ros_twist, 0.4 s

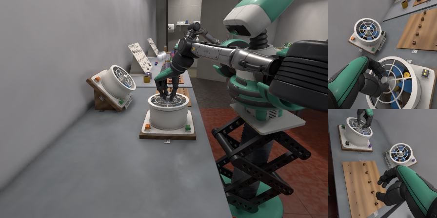R 303 -358 1053, 1 1 -100, 83 56 2, 17, tips 15 31 125, 24 63 126, 7 63 125, -10 40 66, -21 39 59. L 439 27 989, 0 -2 -100, -66 75 -1, 14, tips 15 -31 124, 24 -60 125, 6 -60 125, -10 -43 56, -22 -42 51. Camera 523 656 1237, -9 -90 -43, -99 11 -1

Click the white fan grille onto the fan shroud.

right_twist: {linear: {x: 0.000, y: 0.000, z: 0.000}, angular: {x: 0.00, y: 0.00, z: 0.00}}
right_gripper: {position: 0.017}
right_thumb: {thumb_x: 0.000, thumb_y: 0.000, thumb_z: 0.000}
right_index: {index_x: 0.000, index_y: 0.000, index_z: 0.000}
right_middle: {middle_x: 0.000, middle_y: 0.000, middle_z: 0.000}
right_ring: {ring_x: 0.000, ring_y: 0.000, ring_z: 0.000}
right_little: {little_x: 0.000, little_y: 0.000, little_z: 0.000}
left_twist: {linear: {x: -0.002, y: -0.001, z: -0.026}, angular: {x: 0.01, y: -0.02, z: 0.02}}
left_gripper: {position: 0.000}
left_thumb: {thumb_x: 0.000, thumb_y: 0.000, thumb_z: 0.000}
left_index: {index_x: 0.000, index_y: 0.000, index_z: 0.000}
left_middle: {middle_x: 0.000, middle_y: 0.000, middle_z: 0.000}
left_ring: {ring_x: 0.000, ring_y: 0.000, ring_z: 0.000}
left_little: {little_x: 0.000, little_y: 0.000, little_z: 0.000}
